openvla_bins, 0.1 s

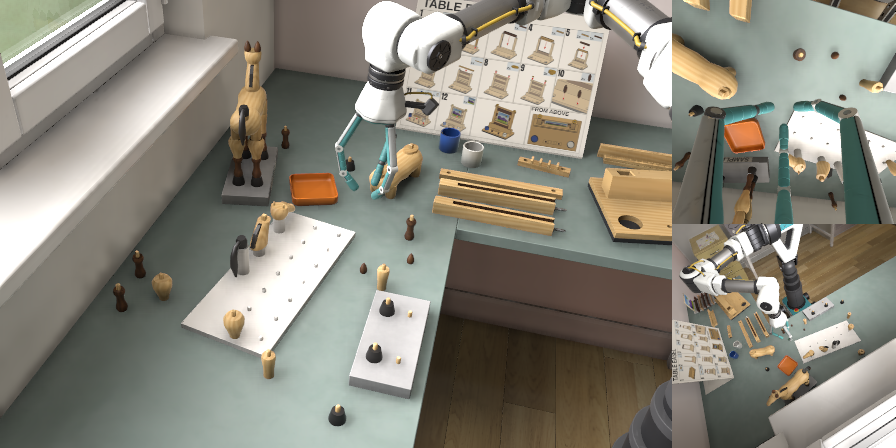R 59 -68 1267, -11 80 60, -53 46 -71, 34, tips 0 -23 200, 20 11 200, -20 11 200. Base. Camera 1535, 5 -80 -60

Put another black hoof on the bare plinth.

126 119 144 128 125 125 49 128 128 128 128 128 128 128 128 128 128 128 128
